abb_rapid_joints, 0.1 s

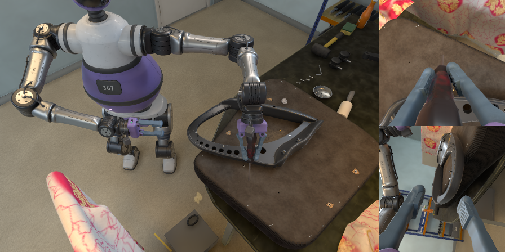R joints 78 -1 -106 85 -116 -15 105, 384 280 176, -5 100 -4, 0 -4 -100, 50. L joints 102 86 -89 85 -94 67 4, 526 625 262, 57 7 -82, 8 -100 -3, 16. Torso joints 267. Camera 941 490 983, -58 -9 -81, -11 99 -3
T_ROB_R: MoveAbsJ [78.0,-1.2,-106.3,84.6,-116.1,-15.2,104.7], vmax, fine, tool0;
T_ROB_R: g_MoveTo 50.5;
T_ROB_L: MoveAbsJ [101.9,85.7,-89.4,85.2,-94.3,67.5,4.2], vmax, fine, tool0;
T_ROB_L: g_MoveTo 16.3;
Set_torso [267.0];

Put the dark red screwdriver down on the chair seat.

T_ROB_R: MoveAbsJ [77.9,-1.3,-106.4,84.5,-116.1,-15.3,104.7], vmax, fine, tool0;
T_ROB_L: MoveAbsJ [99.5,86.0,-90.7,87.4,-102.5,60.6,15.3], vmax, fine, tool0;
T_ROB_L: g_MoveTo 0.0;
